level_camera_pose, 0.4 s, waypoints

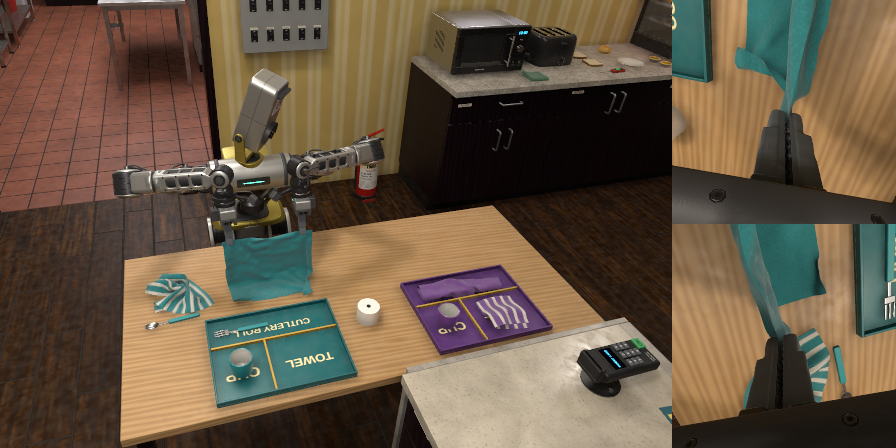R -287 999 1280, 6 98 -19, 32 -20 -93, 2. L -66 1000 1349, 6 98 -18, -20 19 96, 2. Base. Camera 1178, 2 58 81, 100 -4 0
R428750570506598481532480407002 L484750587506598482480519596002 B500500500

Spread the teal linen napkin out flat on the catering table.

R425761581503600492533491406003 L480761598503600492482508598003
